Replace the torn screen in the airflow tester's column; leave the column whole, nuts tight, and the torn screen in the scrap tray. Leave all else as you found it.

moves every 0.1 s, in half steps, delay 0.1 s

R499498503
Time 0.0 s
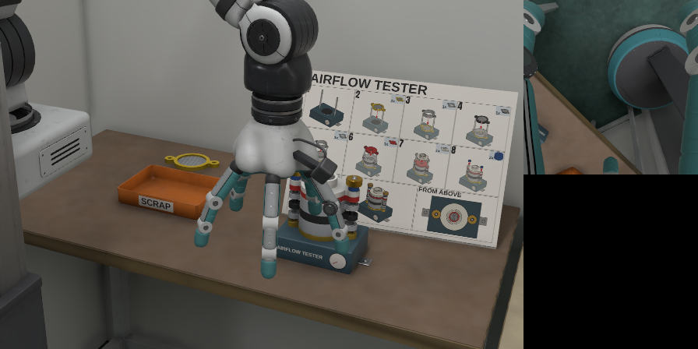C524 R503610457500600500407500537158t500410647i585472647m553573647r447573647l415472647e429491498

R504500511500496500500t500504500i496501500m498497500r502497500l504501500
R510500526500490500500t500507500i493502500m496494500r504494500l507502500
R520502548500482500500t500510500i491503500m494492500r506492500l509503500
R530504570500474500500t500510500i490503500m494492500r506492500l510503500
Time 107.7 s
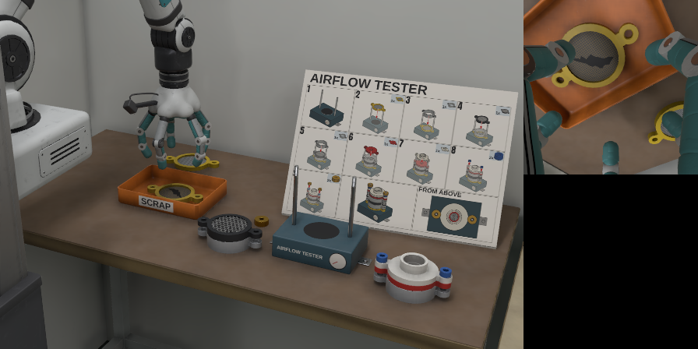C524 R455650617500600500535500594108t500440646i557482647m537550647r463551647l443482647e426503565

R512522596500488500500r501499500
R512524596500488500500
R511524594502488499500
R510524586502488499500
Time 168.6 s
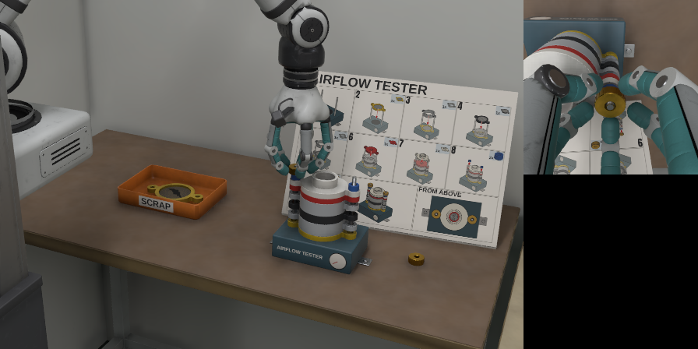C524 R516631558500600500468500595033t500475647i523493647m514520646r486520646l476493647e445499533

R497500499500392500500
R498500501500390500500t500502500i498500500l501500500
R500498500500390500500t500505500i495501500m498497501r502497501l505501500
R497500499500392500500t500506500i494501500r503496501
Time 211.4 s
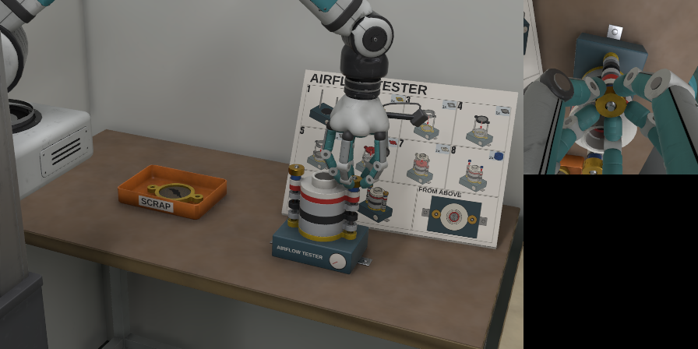C524 R540631547500600500409500459026t500479646i520491646m512517646r489518646l479498646e459510530

Rt500497500i503499500l497498500
Rm501501500
Ri502501501m500500501r498501501l499498501
Rm500500501l499498501
R497500499r498500501l500498501
Rt500499500m501501500l500498500
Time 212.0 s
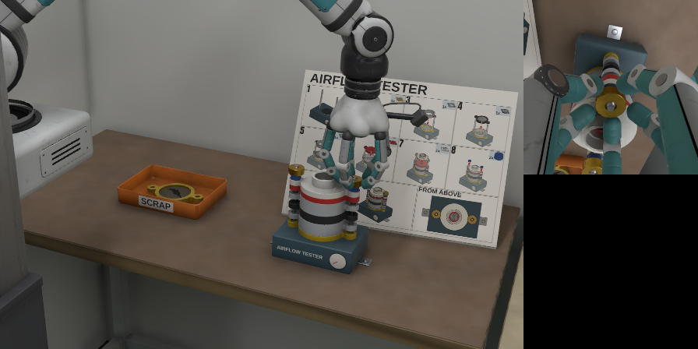C524 R540631547500600500409500459032t500476646i523491646m514519646r487520646l476495647e459510530

Rm501501500
Ri500501500
hold
R496488501r499500500
R496472501
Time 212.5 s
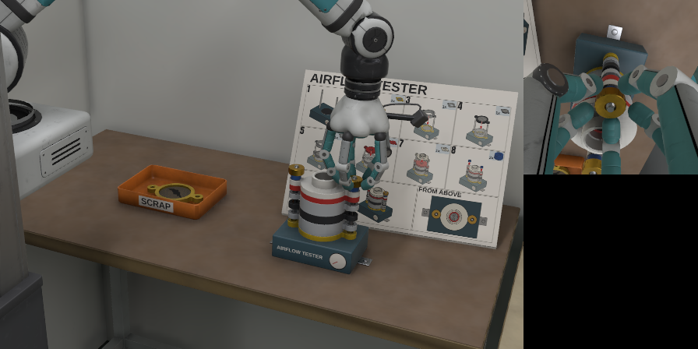C524 R540631547500600500409500459034t500475646i523492647m515520646r486520646l476493647e459510530

R496456499500496500500t500498500i502499500m501501500r498502500l498499500
R496444499500486500500
R492450501500466500500l499499500
R486470503500442500500i501500500
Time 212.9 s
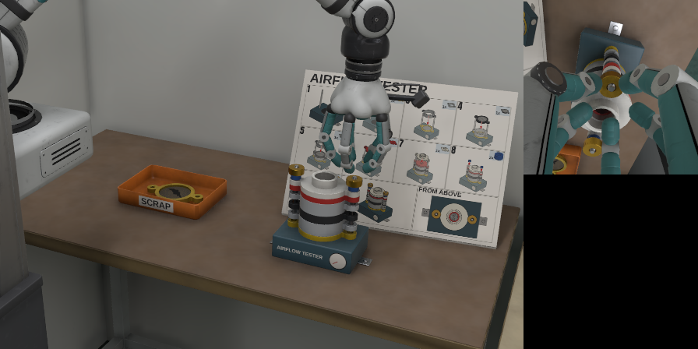C524 R540622547500600500412500452037t500473646i525492647m515521646r484521646l475492647e456506529

R482488504500422500500
R481496507500408500500
R479496508500400500500
R479496508500398500500
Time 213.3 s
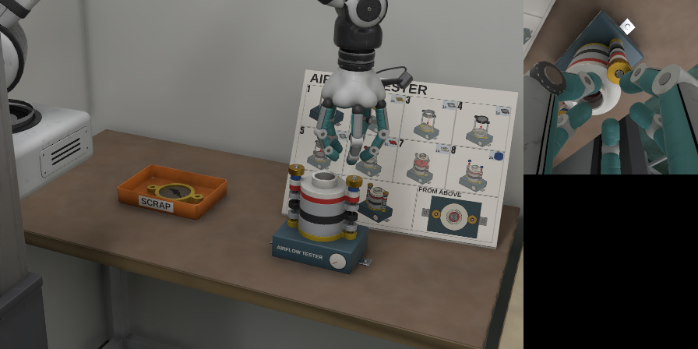C524 R537620549500600500455500411038t500473646i525492647m516521646r484522647l475492647e453504529

R479498506500398500500
R481498505502396499500
R479498508500396500500
R479498508500396500500
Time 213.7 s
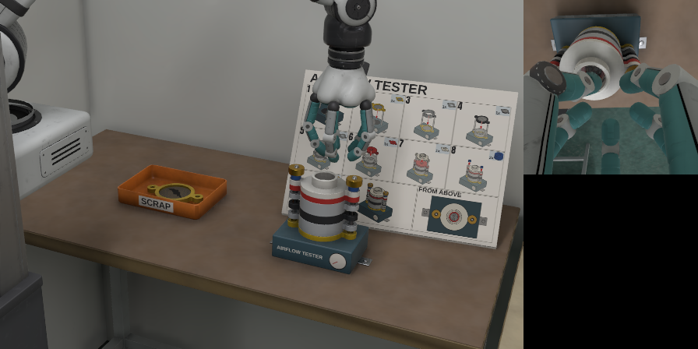C524 R533619550500600500529500404038t500473646i525492647m516521646r484522647l475492647e450502529

R479498508501398502500
R481498505501398502500
R481498507500396500500
R479498508500396500500
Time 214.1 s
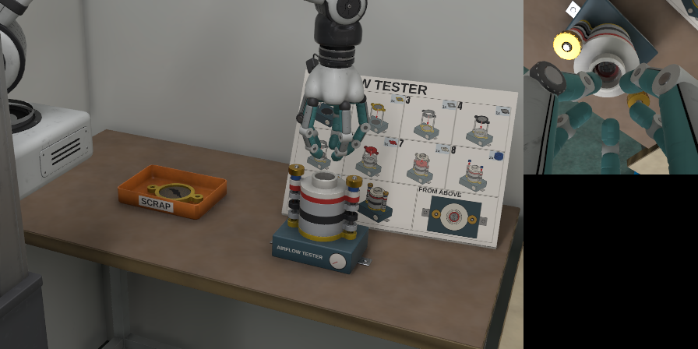C524 R529619552500600500587500450038t500473646i525492647m516521646r484522647l475492647e448500530

R479498508500398500500
R479498506500398500500
R479498506500396500500
R481498507500396500500
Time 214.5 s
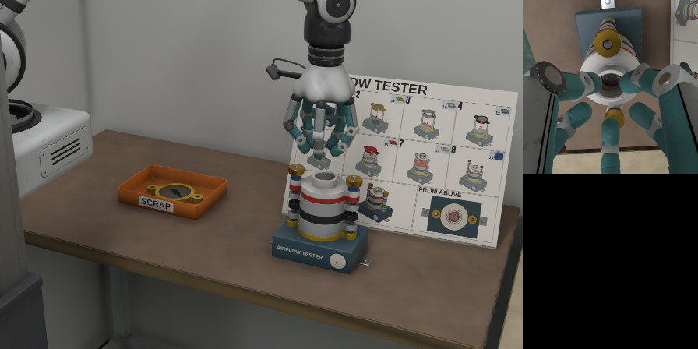C524 R525619554500600500597500524038t500473646i525492647m516521646r484522647l475492647e445498530

R479498508500398500500
R479498508500398500500
R479498508500396500500
R481498505501396502500
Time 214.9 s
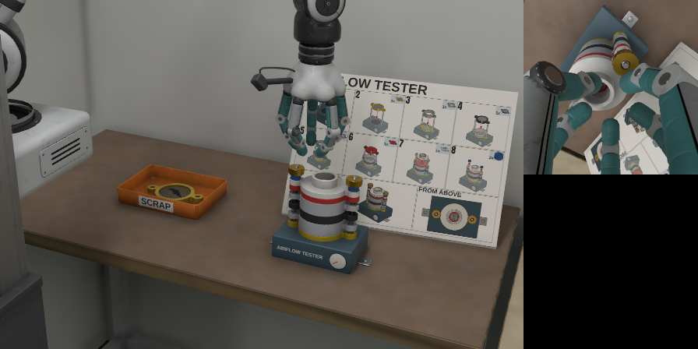C524 R521619555500600500554500584038t500473646i525492647m516521646r484522647l475492647e443497531

R481498507501398502500
R479498508500398500500
R481502507500406500500
R484510504500424500500
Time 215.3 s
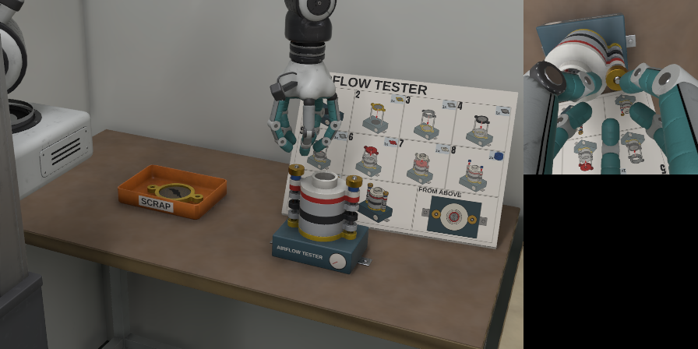C524 R517620557500600500482500598038t500473646i525492647m516521646r484522647l475492647e441496531

R490526502500446500500
R494546500500470500500
R496550499500486500500
R497540499
